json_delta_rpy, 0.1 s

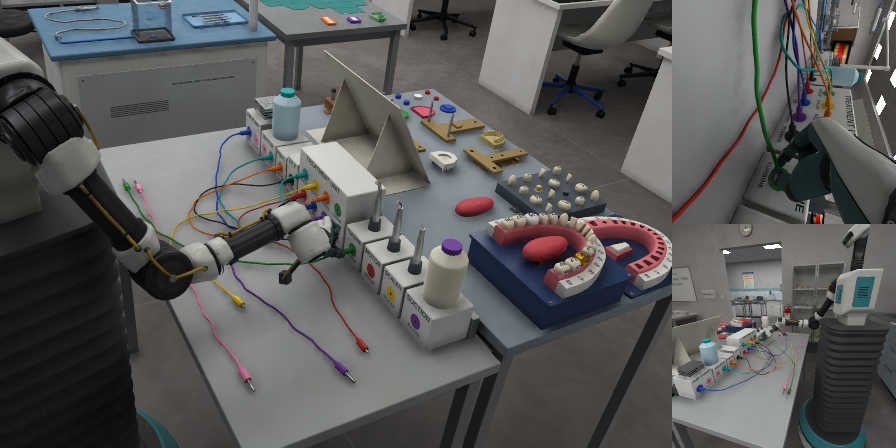R 612 -290 52, 75 -20 -63, 25 97 0, 0, tips 18 37 123, 18 54 125, 7 45 63, -10 43 56, -22 42 51. Base. Camera -345 -1169 1022, 60 56 -57, 73 -68 9

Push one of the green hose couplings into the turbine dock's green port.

{"arm": {"position": {"x": -3.6, "y": 0.9, "z": -0.4}}, "base": {"forward": 0.4, "left": -0.1, "turn_left": 0.0}}
